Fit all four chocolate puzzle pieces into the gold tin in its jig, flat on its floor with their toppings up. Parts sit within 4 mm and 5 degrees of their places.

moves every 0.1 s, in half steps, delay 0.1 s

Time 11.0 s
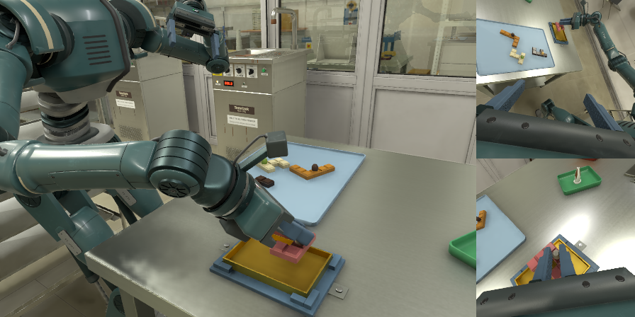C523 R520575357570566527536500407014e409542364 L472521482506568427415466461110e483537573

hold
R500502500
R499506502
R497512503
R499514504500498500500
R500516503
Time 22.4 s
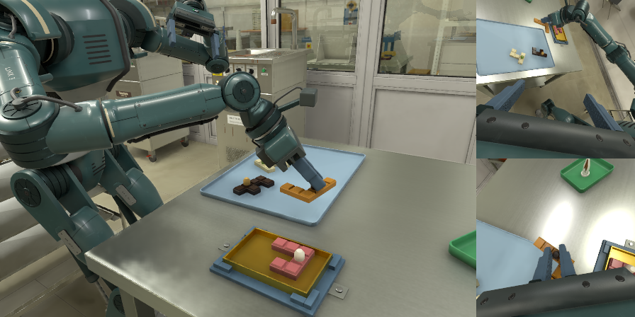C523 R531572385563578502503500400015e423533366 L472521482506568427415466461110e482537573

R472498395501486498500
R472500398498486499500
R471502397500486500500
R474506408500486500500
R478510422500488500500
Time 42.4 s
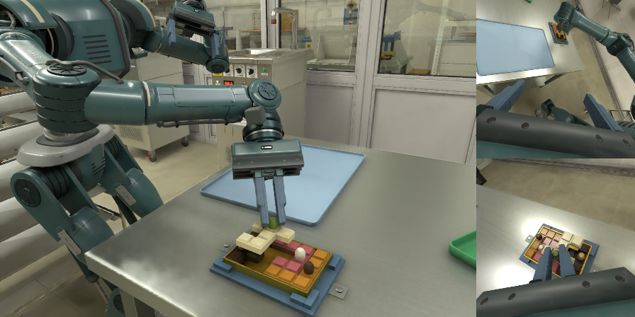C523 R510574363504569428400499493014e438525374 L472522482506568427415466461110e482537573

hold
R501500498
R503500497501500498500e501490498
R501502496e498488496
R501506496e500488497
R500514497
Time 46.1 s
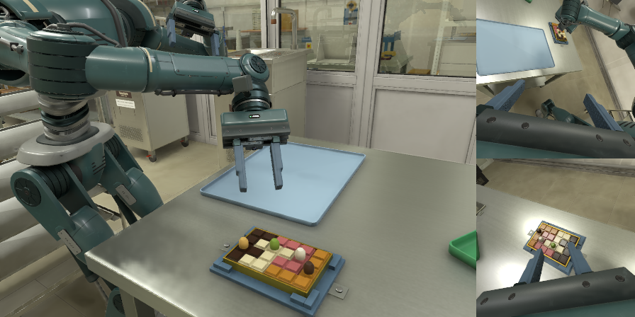C523 R506565373505569428400500493045e439513373 L472522482506568427415466461110e482537573

hold
hold
hold
hold
hold
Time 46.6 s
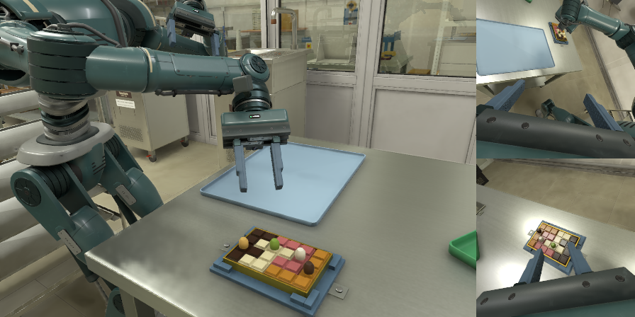C523 R506564373505569428400500493045e439513373 L472521482506568427415466461110e482537573

hold
hold
hold
hold
hold
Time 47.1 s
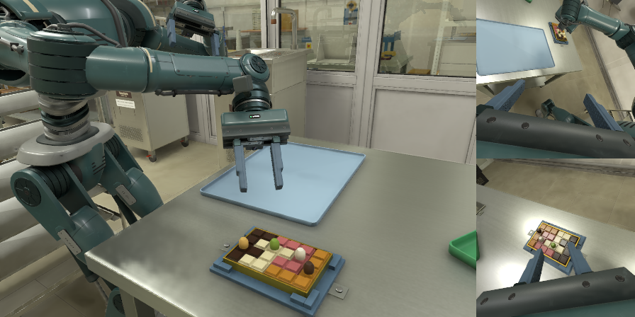C523 R506564373505569428400500493045e439513373 L472521482506568427415466461110e482537573

done
